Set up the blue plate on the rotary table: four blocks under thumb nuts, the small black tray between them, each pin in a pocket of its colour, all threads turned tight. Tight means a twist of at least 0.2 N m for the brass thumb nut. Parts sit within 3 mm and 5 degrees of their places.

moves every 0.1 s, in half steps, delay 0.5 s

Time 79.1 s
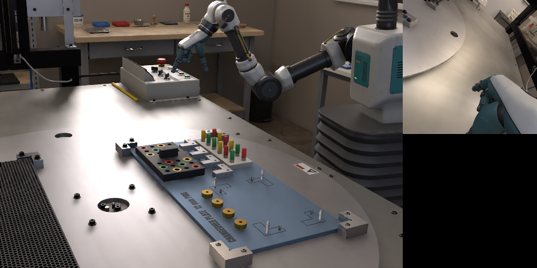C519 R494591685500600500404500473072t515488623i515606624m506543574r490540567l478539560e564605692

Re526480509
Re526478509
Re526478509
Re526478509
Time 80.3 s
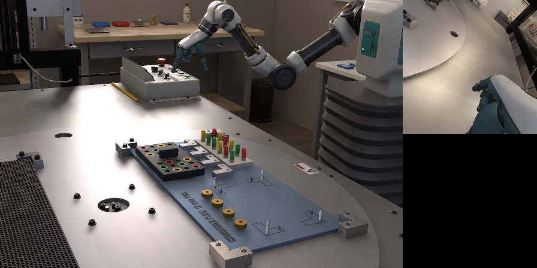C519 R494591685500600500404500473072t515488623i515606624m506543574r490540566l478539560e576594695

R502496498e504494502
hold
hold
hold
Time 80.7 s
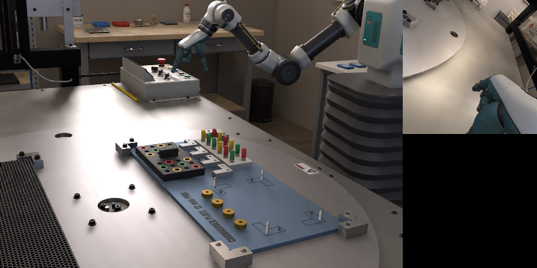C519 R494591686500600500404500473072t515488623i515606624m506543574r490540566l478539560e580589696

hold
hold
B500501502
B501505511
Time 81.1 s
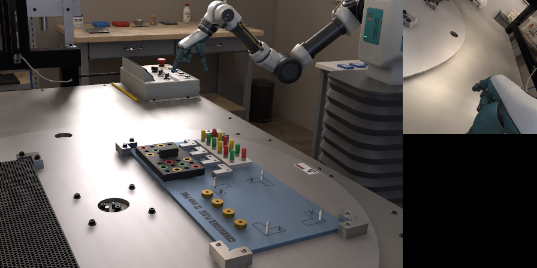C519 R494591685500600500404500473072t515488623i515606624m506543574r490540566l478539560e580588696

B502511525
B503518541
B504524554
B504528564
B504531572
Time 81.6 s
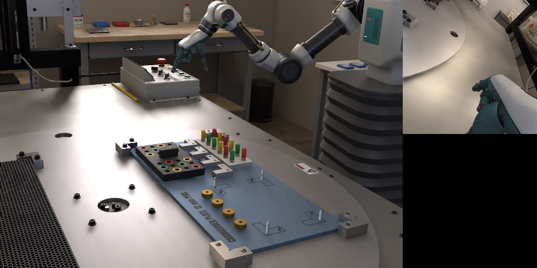C519 R494591685500600500404500473072t515488623i515606624m506543574r490540566l478539560e580588695

B504532574
B504532573
B504529566
B504525557
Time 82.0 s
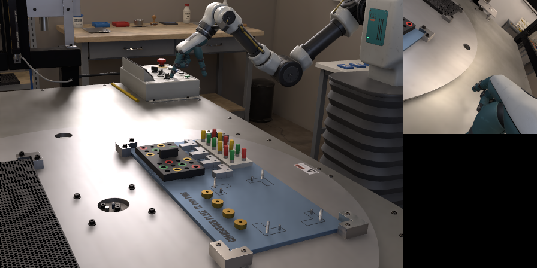C519 R493591656500600500408500461072t515488623i515606624m506543574r490540566l478539560e577588673

B503519544
B502512529
B501505514
B502504511
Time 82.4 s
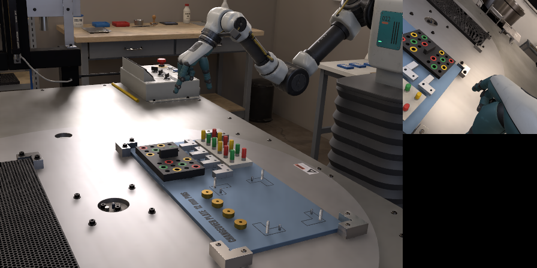C519 R500591608500600500418500442072t515488623i515606624m506543574r490540566l478539560e579589645

B505507521
B510512536
B513518551
B515522563
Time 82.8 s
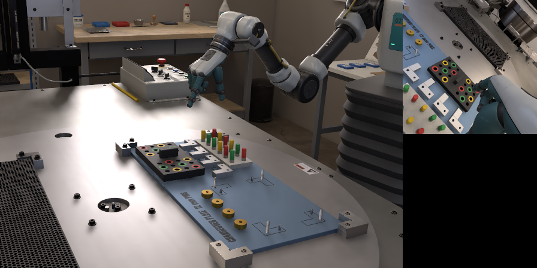C519 R508591584500600500425500433072t515488623i515606624m506543574r490540566l478539560e581589632

B517525571
B518526575
B517526573
B516524570
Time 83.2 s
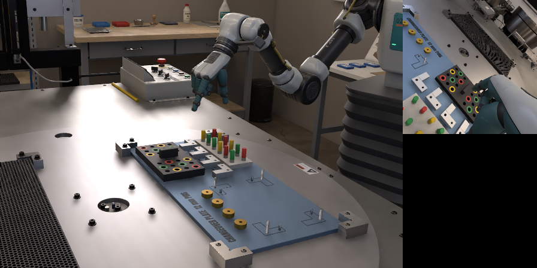C519 R512590569500600499431500428072t515488623i515606624m506543574r490540566l478539560e583588618

B514521562
B512518551
B509512536
B505507520
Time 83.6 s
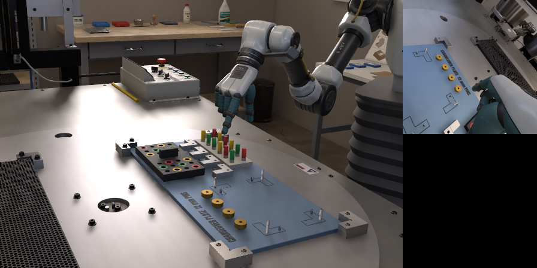C519 R532591525500600500447500415072t515488623i515606624m506543574r490540566l478539560e590588588

hold
hold
hold
hold
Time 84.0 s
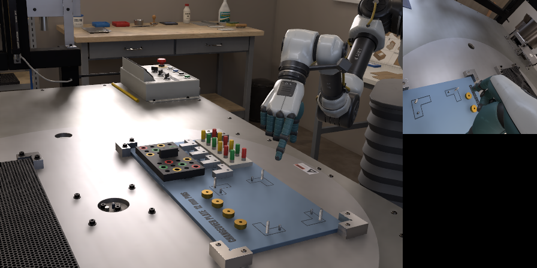C519 R553591495500600500462500408072t515488623i515606624m506543574r490540566l478539560e599589569

hold
hold
hold
hold
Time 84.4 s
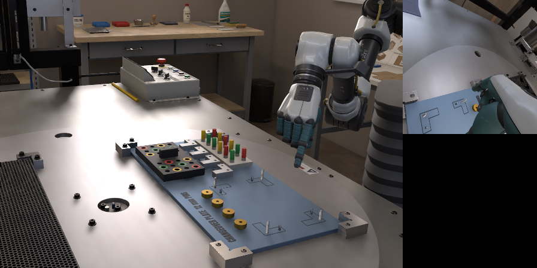C519 R556591492500600500464500407072t515488623i515606624m506543574r490540566l478539560e599589568

hold
R489504519500506500500t500511502i500489502
R474514539500512500500
R455528566500524500500t500513501i500486501
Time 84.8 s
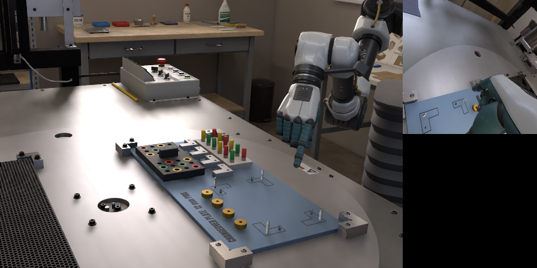C519 R556591491500600500464500407072t515488623i515606624m506543574r490540566l478539560e600588567

R444534581500532500500t500510500i500489500
R437540593500538500500t500509499i500490499
R435540593500540500500t500508499i500497499
R435542595500542502500t500503500i500497500
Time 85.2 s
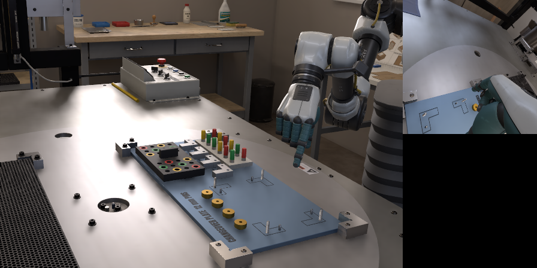C519 R555592494500600500461500408062t515494625i515598626m506543574r490540566l478539560e598590570

R435540593500542502500i500497500
R435540593500540500500t500505500i500491500m500500499r500500498l501500499
R436540591500540500500t500502500i500497500m501500500r500500499
R438540591500540500500i500502500m500500501
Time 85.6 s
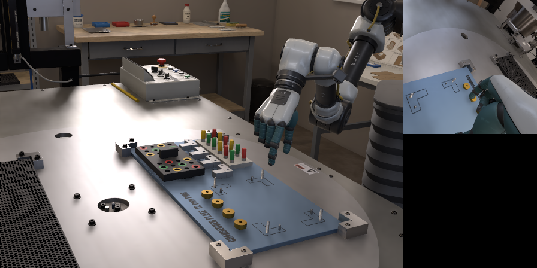C519 R543599509501600500443500418041t515507625i515584625m506543574r490540566l478539560e590597587

R444540581500536500500m500500501r500500501
R459538562502524500500l500500501
R474536537502514502500
R491522516
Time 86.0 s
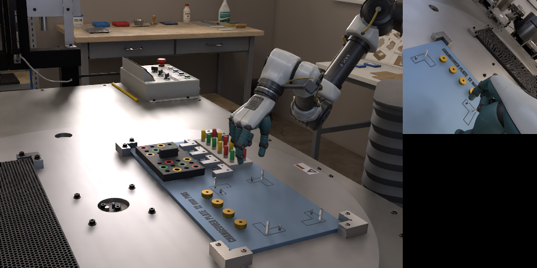C519 R530608527500600500422500437034t515512625i515578625m506543574r490540565l479539559e581598607

hold
R502498500500500500500
hold
hold
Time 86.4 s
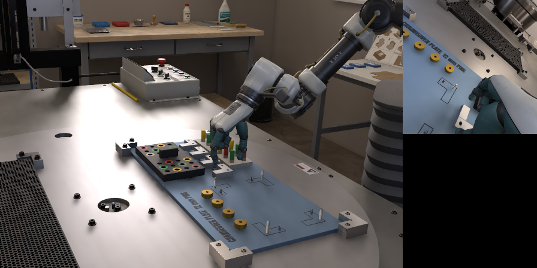C519 R520616541501600500411500454036t515511625i515582625m506543575r490540566l479539560e576595621

R502510500
R502522498
R504530498
R504522498
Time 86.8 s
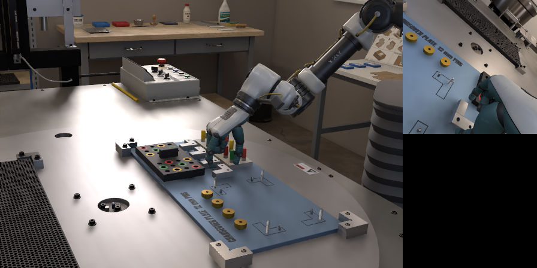C519 R519618543500600500410500456036t515511625i515582625m506543575r490540566l479539560e576596622

R502512500
hold
R502498500
hold
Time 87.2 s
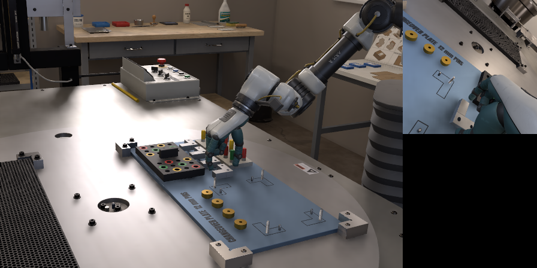C519 R519621542500600500410500456036t515511625i515582625m506543575r490540566l479539560e578597622

hold
hold
hold
R504494500
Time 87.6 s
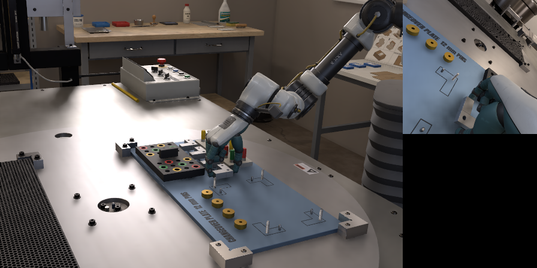C519 R519624542500600500410500456036t515511625i515582625m506543575r490540566l479539560e579598622

R504492500
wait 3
Rt500505500i500495500
hold
Rt500505500i500495500
Rt500504500i500499500
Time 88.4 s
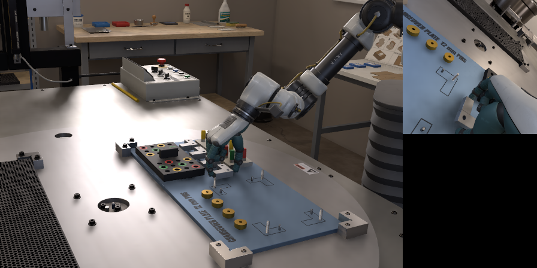C519 R519623542500600500410500456036t515511625i515582625m506543575r490540566l479539560e578598622

Rt500504499i500495499m500500499r500500499l500500499
Rt500511498i501488498m500500497r500500497l500500497
Rt501517497i502482497
Rm500500497r500500497l501500497
R504490498t501518497i501483497m500500497r500500497
R504474498i501483497m500500497r500500497l501501498
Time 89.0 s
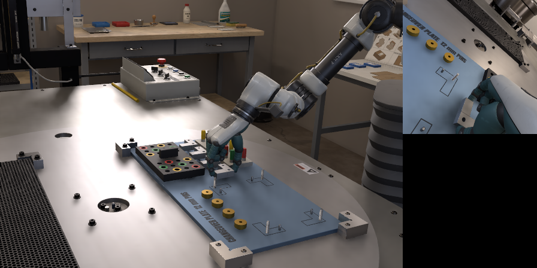C519 R519623542500600500410500456030t515515625i515578625m506543575r490540566l479539560e578598622

R506458498500496500500m500500497r500500497l500500498
R510452498500482500500
R518456497500466500500m500500497r500501497l500500498
R528472495500450500500
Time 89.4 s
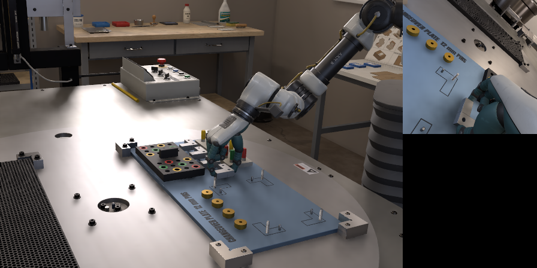C519 R519624542500600500410500456028t515516624i516576625m506544571r490540563l479539556e578598622

R534484492500440500500m500500497l500501498
R538494492500434500500r499501499
R539496490500434500500
R541498490500434498500m500501499r499501499l500501499
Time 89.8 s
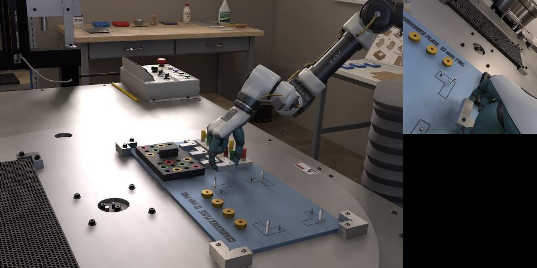C519 R520617542500600500414500449028t515516624i515576625m506544567r491540559l479540554e574594625

R539496490500434498500
R539496490500434498500
R539496490498434500500m500501499r500501499
R539496488498434500500
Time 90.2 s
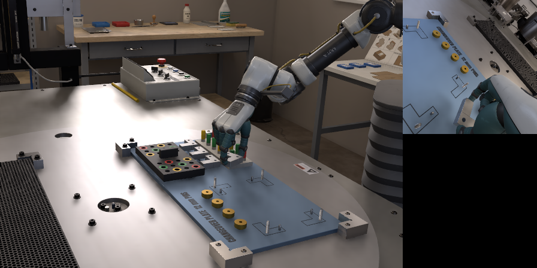C519 R526614541499600500440500420028t515516624i515576625m506544564r490541557l479541552e568586634

R537496490498434500500
R539496490500434498500
R539498490500438498500
R537502490500448500500
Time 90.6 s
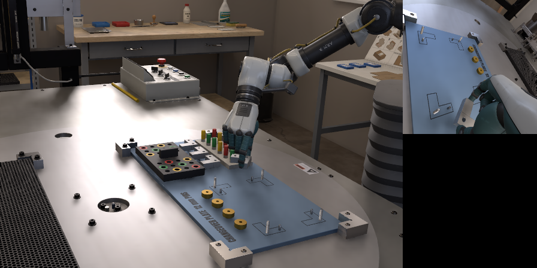C519 R534615539500600501480501402029t515516624i515576625m506545563r490542556l478542551e564580637

R530506491500464500500
R518502495500482500500
R508498498500494500500
hold
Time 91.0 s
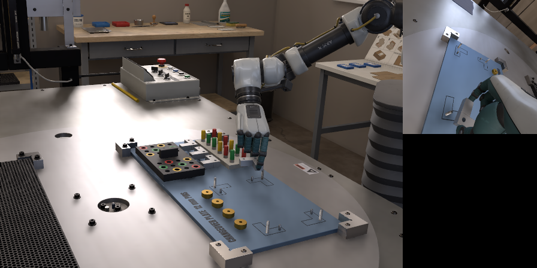C519 R540614537500600500524500403029t515516624i515576625m506545562r490543556l478542551e563580631

hold
hold
hold
hold
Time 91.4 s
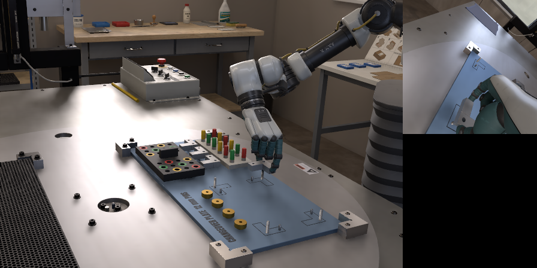C519 R545616535500600500544500410029t515516624i515576625m506545562r490543556l478542551e565583627

R500498500
R500500500
R500504500
R502506500
R502508500
R502508500
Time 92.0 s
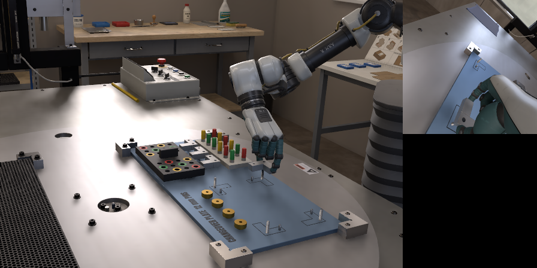C519 R545616535500600500544500410029t515516624i515576625m506545562r490543556l478542551e565583627

R502508500
R504508500
R504508500
R502508500
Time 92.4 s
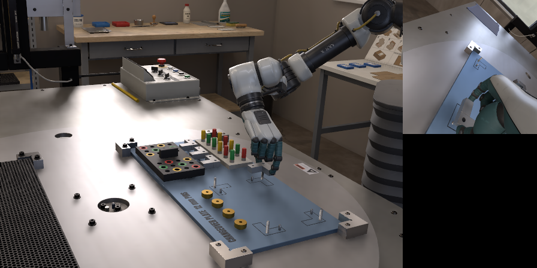C519 R545617535500600500544500410029t515516624i515576625m506545562r490543556l478542551e565584626

R502508500
R502508500
R502506500
R502506500
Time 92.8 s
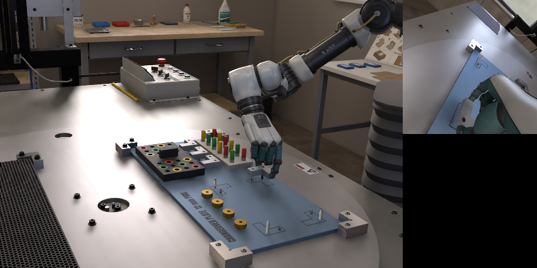C519 R545620535500600500544500410029t515516624i515576625m506545562r490543556l478542551e566585626

R502508500t500518497
R504508500
hold
hold
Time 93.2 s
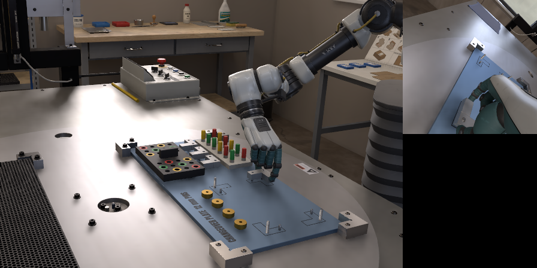C519 R545622535500600500544500410029t515516624i515576625m506545562r490543556l478542551e567586626

Rt500515498i502486498
R502498500t500506499i501494499
Rt500499500i500501500
Rt500497500i500503500
